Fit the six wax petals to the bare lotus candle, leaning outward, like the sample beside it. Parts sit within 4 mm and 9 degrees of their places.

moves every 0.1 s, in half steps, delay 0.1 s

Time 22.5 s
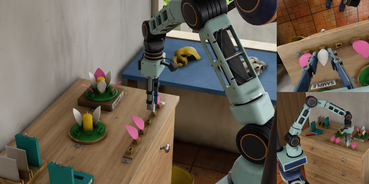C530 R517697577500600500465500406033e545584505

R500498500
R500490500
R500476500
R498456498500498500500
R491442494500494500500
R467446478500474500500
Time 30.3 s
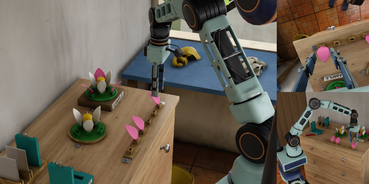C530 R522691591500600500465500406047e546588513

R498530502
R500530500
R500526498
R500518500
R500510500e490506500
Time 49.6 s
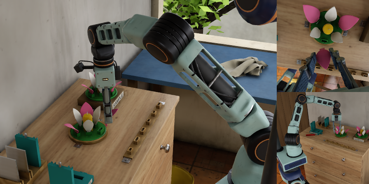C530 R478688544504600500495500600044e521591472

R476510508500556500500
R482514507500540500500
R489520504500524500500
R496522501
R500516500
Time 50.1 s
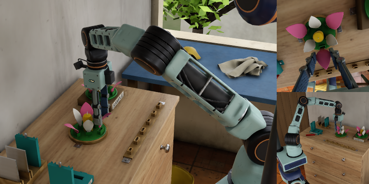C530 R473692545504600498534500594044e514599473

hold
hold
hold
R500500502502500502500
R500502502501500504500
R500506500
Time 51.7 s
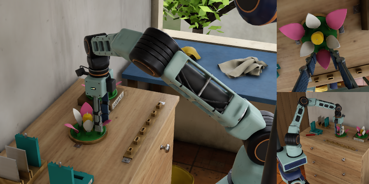C530 R473698546502600499534501594044e513600473

hold
hold
R500494500
R500486500
R500472500
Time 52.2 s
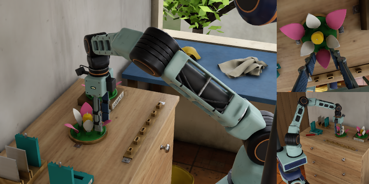C530 R474697546502600499534501594048e513600473

R500458500
R500440500
R500428498
R507416495
R514414490
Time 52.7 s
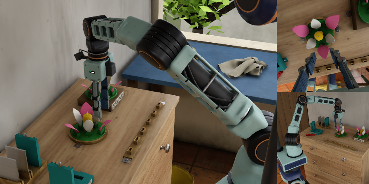C530 R473683546502600499534500594048e517595473

R523422484e530470481
R530434479
R531456477500500500500
R530470479
R523482484
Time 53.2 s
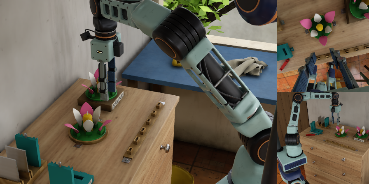C530 R481663540501600499534500594048e526587468

R516490489
hold
hold
hold
hold
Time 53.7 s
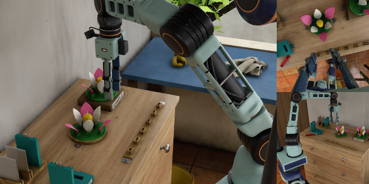C530 R484662538501600499534500594048e530584465

hold
hold
hold
hold
hold
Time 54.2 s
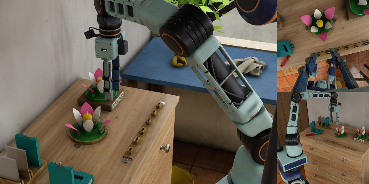C530 R483662538502600499534500594048e530584465

hold
hold
hold
hold
hold
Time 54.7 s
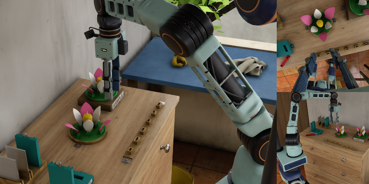C530 R483662538502600499534500594048e530584465

done
